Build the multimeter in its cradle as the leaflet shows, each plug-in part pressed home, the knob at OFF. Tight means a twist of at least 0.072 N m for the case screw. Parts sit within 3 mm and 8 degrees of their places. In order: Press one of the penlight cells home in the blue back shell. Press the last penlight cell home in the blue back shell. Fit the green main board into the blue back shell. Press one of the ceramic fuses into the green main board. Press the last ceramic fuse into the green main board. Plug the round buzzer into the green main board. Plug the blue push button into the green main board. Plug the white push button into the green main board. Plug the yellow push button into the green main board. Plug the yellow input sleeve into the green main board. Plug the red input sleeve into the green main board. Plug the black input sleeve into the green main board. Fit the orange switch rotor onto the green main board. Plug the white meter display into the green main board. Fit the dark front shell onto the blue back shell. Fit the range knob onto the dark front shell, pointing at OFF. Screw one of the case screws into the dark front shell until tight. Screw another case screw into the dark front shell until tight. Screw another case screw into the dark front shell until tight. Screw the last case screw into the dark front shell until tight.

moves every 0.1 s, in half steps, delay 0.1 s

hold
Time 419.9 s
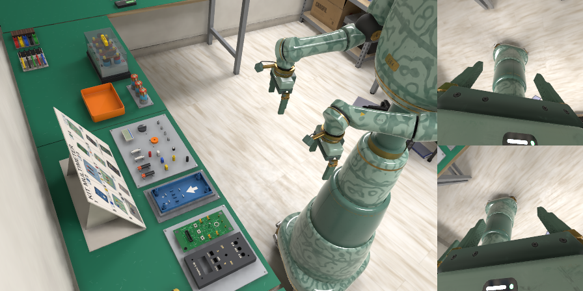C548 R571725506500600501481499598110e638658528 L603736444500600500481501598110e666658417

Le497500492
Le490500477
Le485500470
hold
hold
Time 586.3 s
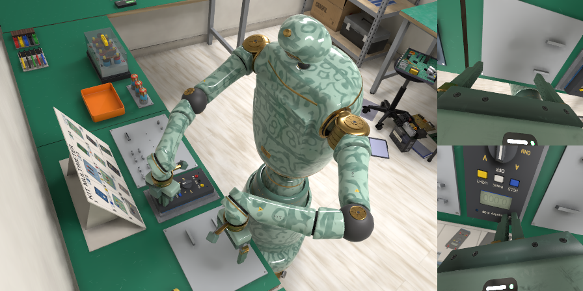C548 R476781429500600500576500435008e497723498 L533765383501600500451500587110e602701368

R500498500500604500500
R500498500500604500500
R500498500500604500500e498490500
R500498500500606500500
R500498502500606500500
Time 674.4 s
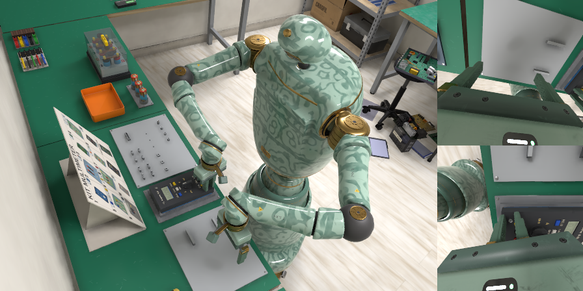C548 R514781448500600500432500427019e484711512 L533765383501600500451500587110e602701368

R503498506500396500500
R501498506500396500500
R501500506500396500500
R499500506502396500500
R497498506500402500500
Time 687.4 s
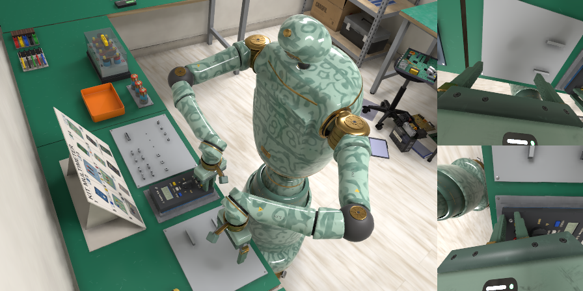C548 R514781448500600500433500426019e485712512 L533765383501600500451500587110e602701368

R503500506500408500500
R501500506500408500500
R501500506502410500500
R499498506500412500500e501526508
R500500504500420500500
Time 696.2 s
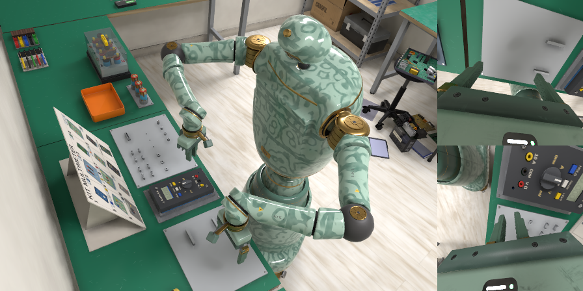C548 R495772477500600500448500415020e475708546 L533765383501600500451500587110e602701368

R446500591502448500500
R446500591500448500500
R446502591500446500500
R444500590500446502500
R444500590502448502500
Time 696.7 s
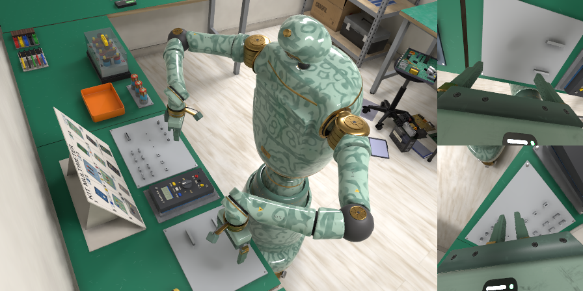C548 R480773502501600499495500400020e479710574 L533765383501600500451500587110e602701368

R444500590502448500500
R446502591500448500500
R446510589500448500500
R449520583500450500500
R461538564500462500500
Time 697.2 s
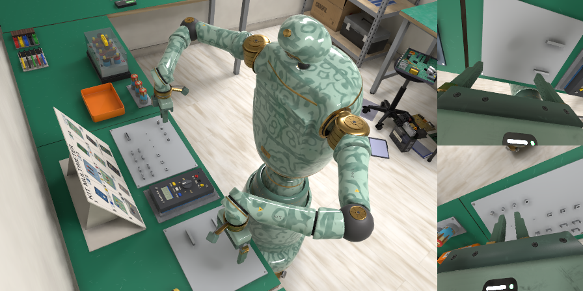C548 R465774527501600500542499409020e490709594 L533765383501600500451500587110e602701368

R475550542500474502500
R487548523502486502500
R495534508
R500516500
hold
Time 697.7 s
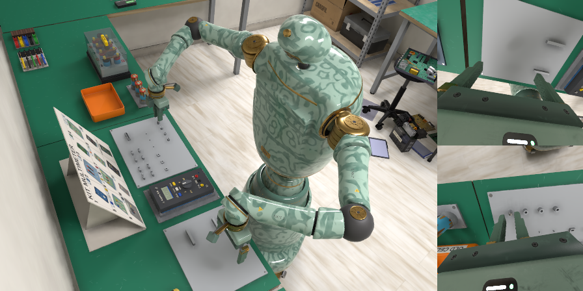C548 R459785537501600500560500420020e493711598 L533765383501600500451500587110e602701368

hold
hold
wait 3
R500506500500498500500
R500514500
R500516500
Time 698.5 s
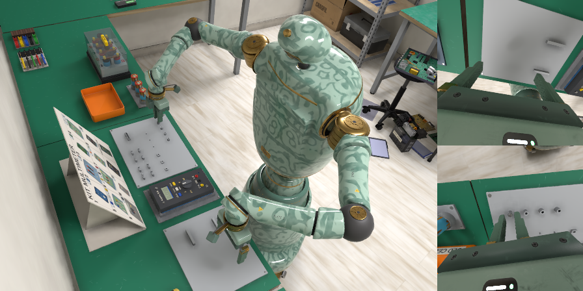C548 R459786537500600500561500421020e493712598 L533765383501600500451500587110e602701368

R500512500
hold
hold
R502500500500500500481
hold
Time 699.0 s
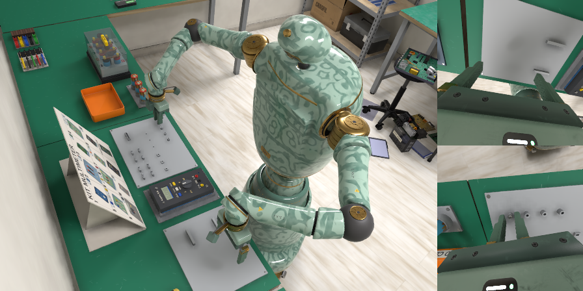C548 R459788537500600500561500421020e493713597 L533765383501600500451500587110e602701368

hold
hold
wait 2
R500484500
R502466498
R507446493500494500500
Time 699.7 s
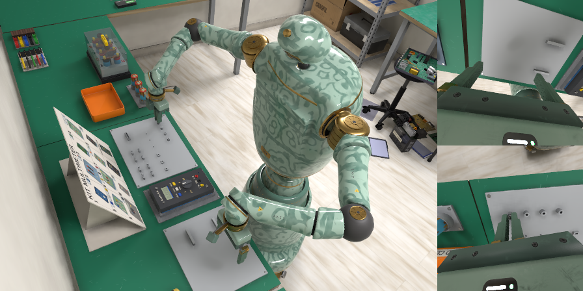C548 R459786537500600500561500421008e493712597 L532765383501600500451500587110e602701368

R512434483500486500500
R524434462500472500500
R539442440500458500500
R548464425500448500500e468496458
R553486417500442498500
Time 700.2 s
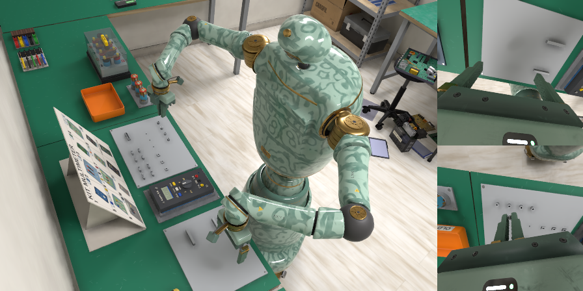C548 R465771527500600500579500439008e491709596 L533765383501600500451501587110e602701368

R556496413500440498500
R556498413498440500500
R555498415498440500500
R555500415500438500500
R556500413500438500500
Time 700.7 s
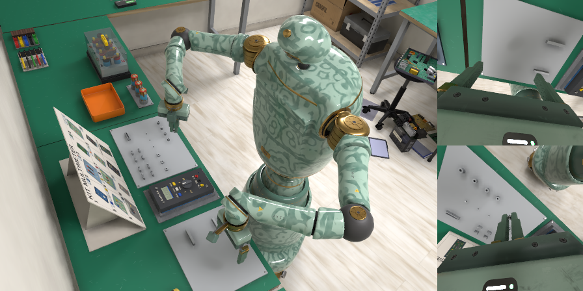C548 R480770503500600500600500491008e481712578 L533765383501600500451501587110e602701368

R556500413498440500500
R556498413498440500500
R555498415498440500500
R555500415500440500500
R553504417500442500500
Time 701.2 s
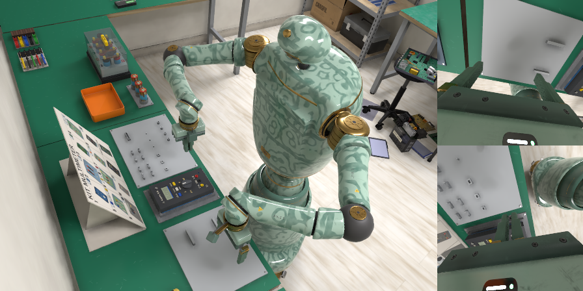C548 R495770480500600500588500547008e476716552 L532765383501600500451501587110e602701368

R548512427498450500500
R538522444498460500500
R522526466498476500500
R510524485498488500500
R504514496
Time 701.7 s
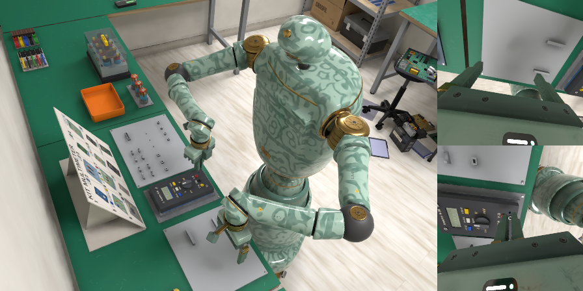C548 R505775464500600500565499576008e479722532 L533765383501600500451500587110e602701368

hold
hold
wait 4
R498506500
R498514500502502502500
R500516502
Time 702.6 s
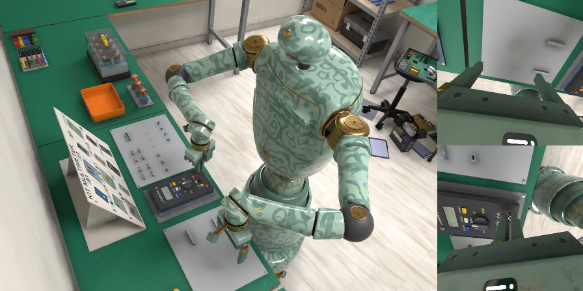C548 R505777464500600500564500577008e480725532 L533765383501600500451500587110e602701368

R500512502500500500500
R500510500
R500508500
R500506500
hold
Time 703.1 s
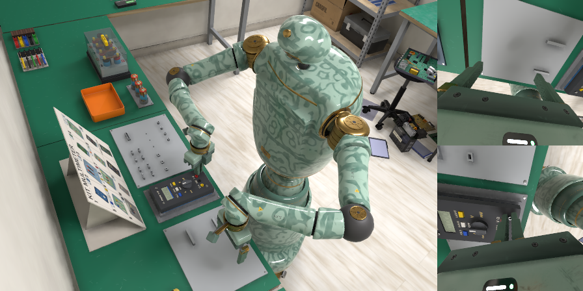C548 R504780464500600501565499576008e481727532 L532765383501600500451500587110e602701368

hold
R500500500500518500500
R500500500500540500500
R500500500500570502500
R502500500500592502500
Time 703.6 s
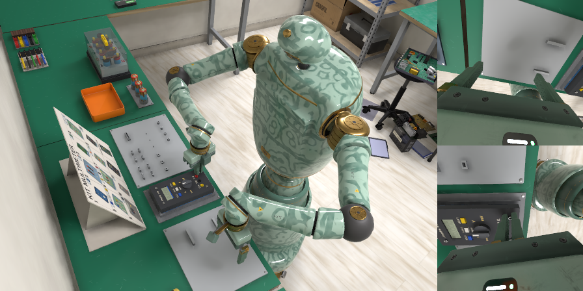C548 R504780464500600501579499561008e480726532 L533765383501600500451500587110e602701368

R500500500500604500500
R500500500498606500500
R500500500500606502500
R500500500500606502500
R500500500500608502500
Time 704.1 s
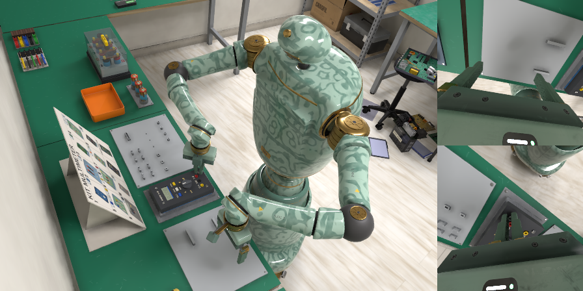C548 R505780464500600501595500469008e479720531 L533765383501600500451500587110e602701368

R498500500500608502500
R498500500500606500500
R498500500500606502500
R498500500500608502500
R498500500500606502500
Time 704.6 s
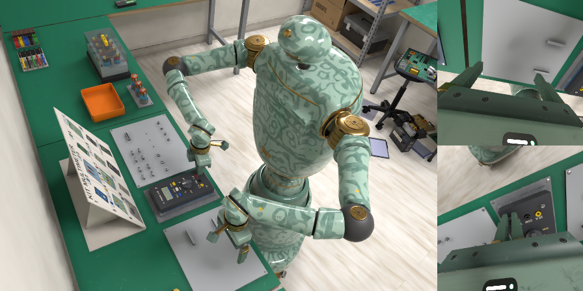C548 R505780464500600500524500403008e478714530 L533765383501600500451500587110e602701368

R498500502500606500500
R498500502500608500500
R498500502500606500500e500484496
R498500502500606500500
R498500502500608502500
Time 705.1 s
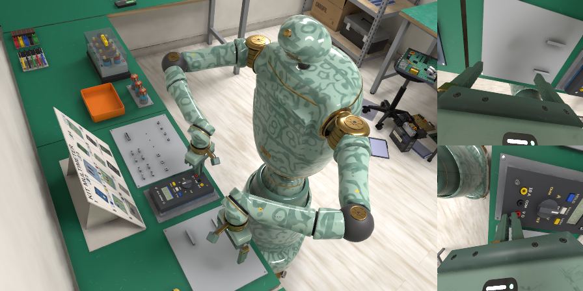C548 R505780464500600500431500427008e477708529 L533765383501600500451500587110e602701368

R498500502502606500500
R500500502502606500500
R500500502500606500500
R500500502500606500500
R500500502500608500500
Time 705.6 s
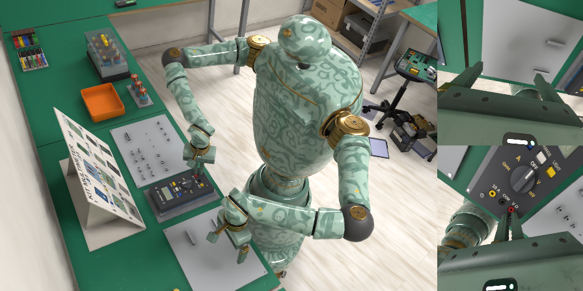C548 R504780464500600500402500519008e478702527 L533765383501600500451500587110e602701368

R502500502500606500500
R502500502500606500500
R502500502500608500500
R502500502500606500500
R502500502500606500500
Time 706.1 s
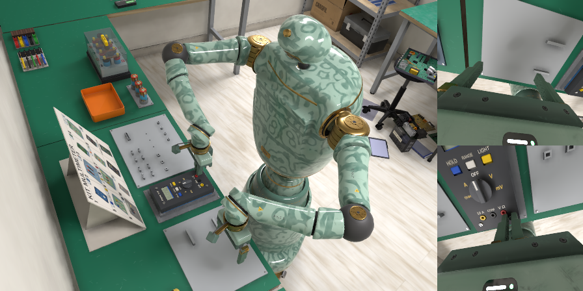C548 R504780464500600500464500593008e479695524 L532765383501600500451500587110e602701368

R502500500500604500500
R502500500500594500500
R502500500500576500500
R500500500500544500500
hold
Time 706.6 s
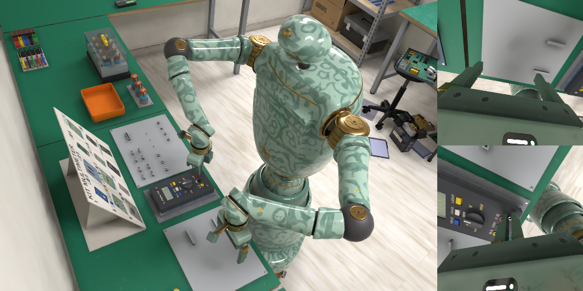C548 R505780464500600500544500590008e481689521 L533765383501600500451500587110e602701368

R500500500500502500500
hold
R500500500500498500512
R500500500500484500500
R500500500500466500500
R502498500500438500500
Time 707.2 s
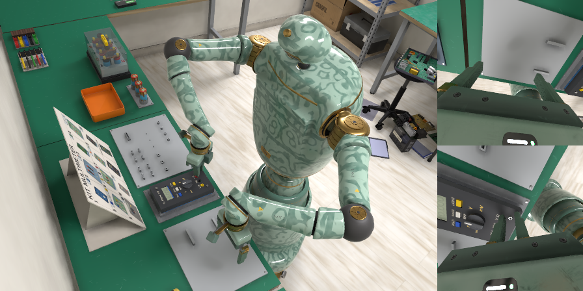C548 R505780464500600500542500591020e481689521 L533765383501600500451500587110e602701368

R504496500500414500500
R504496502500404500500
R502498502500402500500
R502498502500402500500
R502498504500402500500
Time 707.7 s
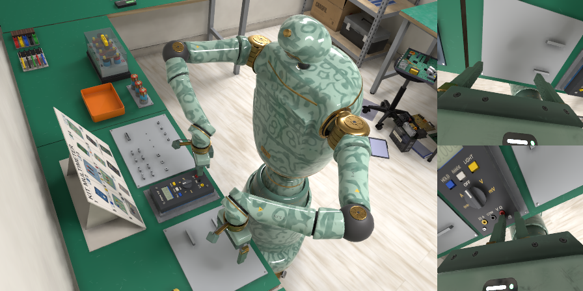C548 R505780464500600500468500595020e479694524 L533765383501600500451500587110e602701368

R502500504500402500500
R500500504500402500500
R498500504500402500500
R498500502500402500500e497530512
R498504502500402500500
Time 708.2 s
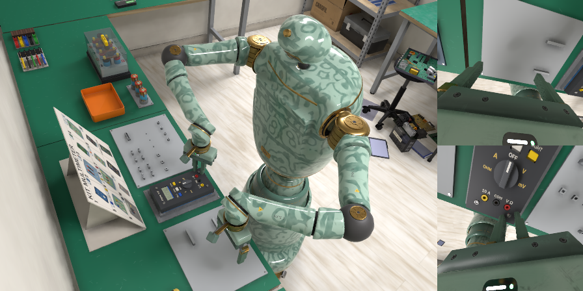C548 R505780465500600500405500531020e478700527 L533765383501600500451500587110e602701368

R496504504500404500500
R496502502500414500500
R498502502500434502481
R502502502500488502500
R502500502500546500500
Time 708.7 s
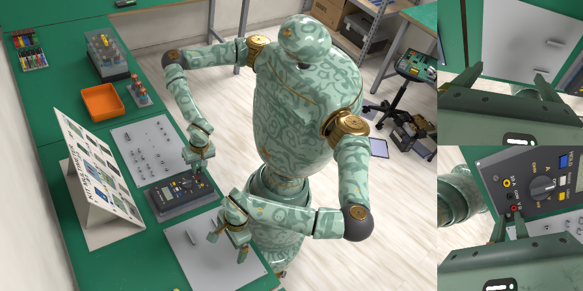C548 R504781465500600500412500453009e477706530 L532765383501600500451500587110e602701368

R504500502500582500500
R506500501500598500500
R506500501500604500500
R506500499500604500500
R504500498500604500500
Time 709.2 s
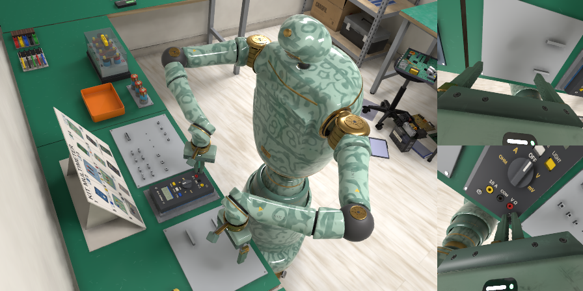C548 R505781465500600500402500522008e477702528 L533765383501600500451500587110e602701368

R504500496500604500500
R502500496500604500500
R502500496500598500500
R500500496500574500500
R500500498500540500511
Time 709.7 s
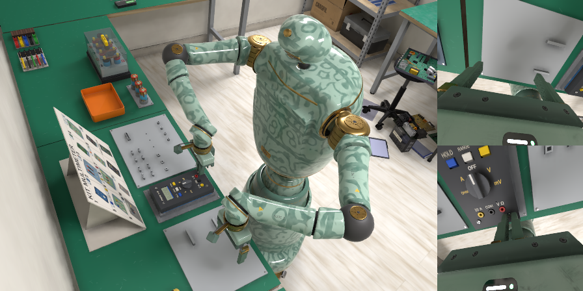C548 R506781464500600500462500592008e479695524 L533765383501600500451500587110e602701368

R498500502500490500500
R500500504500446500500
R500498504500416500500
R500498504500402500500
R497500506500398500500
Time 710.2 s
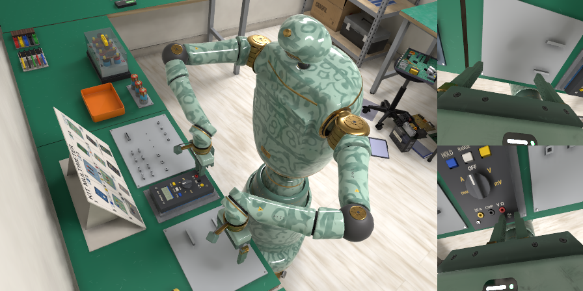C548 R506781465500600500445500583019e478697525 L532765383501600500451500587110e602701368

R495500506500396500500
R496498502500396500500
R494500501500396500500
R494500501500396500500
R494498499500400500500
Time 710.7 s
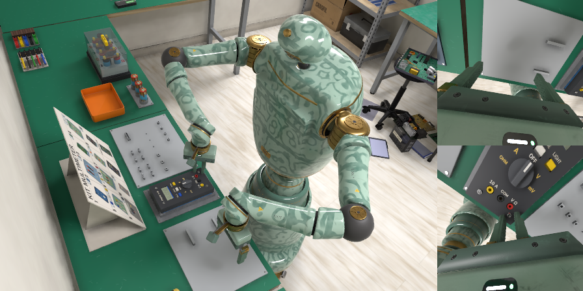C548 R505781466500600500400500501019e477703528 L533765383501600500451500587110e602701368

R498500500500426500500
R500500500500462500481
R502500500500510500500
R502498500500554502500
R504498500500584502500
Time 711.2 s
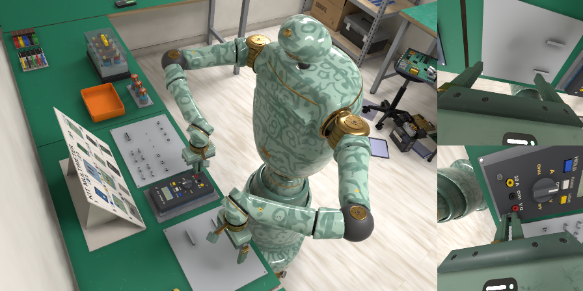C548 R504781465500600500411501454008e477706529 L533765383501600500451500587110e602701368

R506498501500598500500
R506498501498602500500
R506498499498598500500
R504498498500576500500
R502498498500550500500
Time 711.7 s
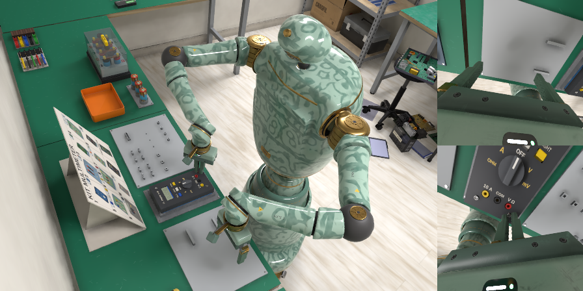C548 R505781465500600500408500538008e478700527 L533765383501600500451500587110e602701368

R500498500500536500500
R500498500500534500500
R500498498500534500500
R500498498500538502500e500498496
R502498496500564502500
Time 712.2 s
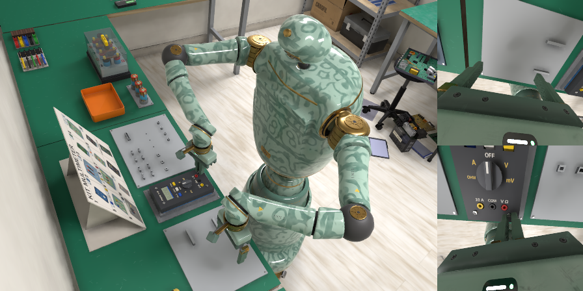C548 R506781465500600500429500571008e478698525 L533765383501600500451500587110e602701368

R502498496500584500500
R500498496498570500500
R500498498500538502511
R500498500500490502500
R500498504500446500500
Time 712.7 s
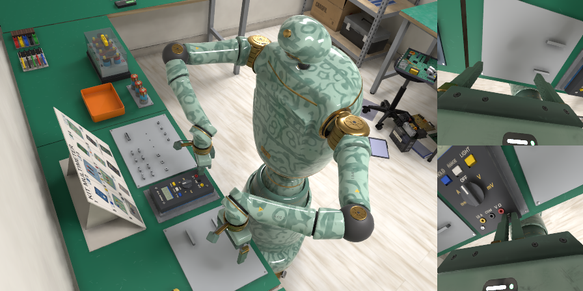C548 R506781464500600500477500597016e479695523 L533765383501600500451500587110e602701368

R497500506500418500500
R497500506500402500500
R498500504500396500500
R496500504500396500500
R496498504500396500500
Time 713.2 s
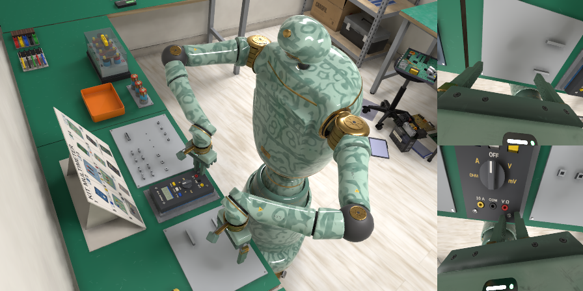C548 R505781465500600500417500556019e478700526 L533765383501600500451500587110e602701368

R496498502500396500500
R496500502500396500500
R494500499500402500500
R496500500500426500500
R498500500500460500481
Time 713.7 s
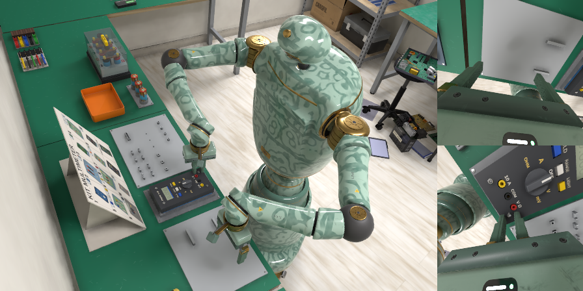C548 R504781465500600500407500464019e477706529 L533765383501600500451500587110e602701368

R502500500500510502500
R504498500500554502500
R506498501500584500500
R506498501500598500500
R506498501500604500500
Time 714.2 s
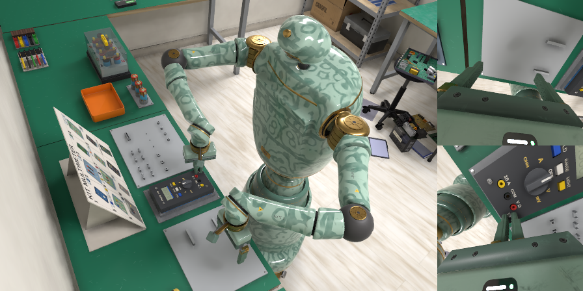C548 R504781465500600500401500483008e477704529 L533765383501600500451500587110e602701368

R506498499500604500500
R504498498500604500500
R504498496498604500500
R502498496498604500500
R502498496500598500500
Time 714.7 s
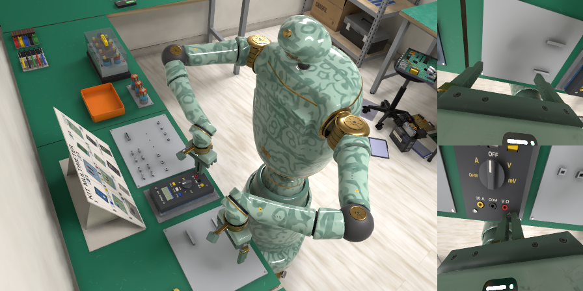C548 R506781465500600500431500572008e478698525 L533765383501600500451500587110e602701368

R500498496500574500500
R500498498500544500500
R500498500500520502500
hold
R500498500
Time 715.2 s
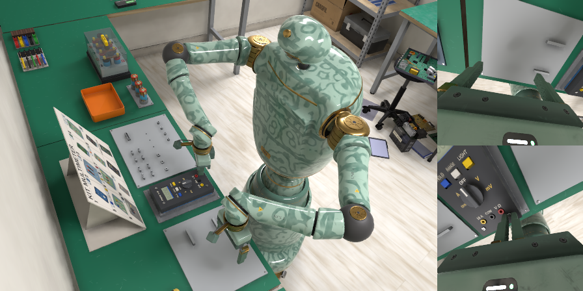C548 R506781464500600500481500598008e479694523 L533765383501600500451500587110e602701368

R500498500500500500500
R500498500500498500511
R500498502500484500500
R500500502500464500500
R500500504500436500500
R497498506500412500500
